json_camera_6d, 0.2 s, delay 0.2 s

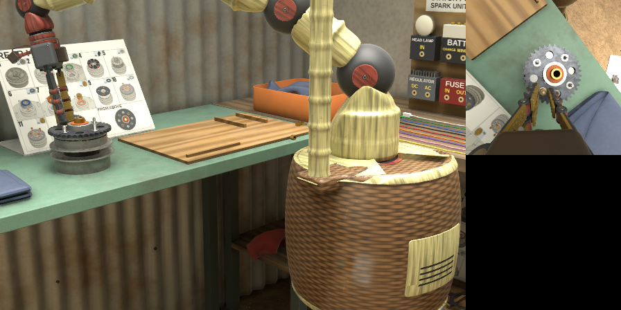R -421 -98 1611, 22 96 14, 6 13 -99, 21. Base. Camera 1306, -1 -96 -27
{"arm": {"position": [-0.421, -0.098, 1.611], "rotation": [0.973, -0.231, 0.026, 0.059, 0.135, -0.989], "gripper": 0.021}, "base": [0.000, 0.000, 0.000]}

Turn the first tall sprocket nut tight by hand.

{"arm": {"position": [-0.421, -0.105, 1.610], "rotation": [0.619, -0.265, 0.740, 0.752, -0.072, -0.655], "gripper": 0.021}, "base": [0.000, 0.000, 0.000]}
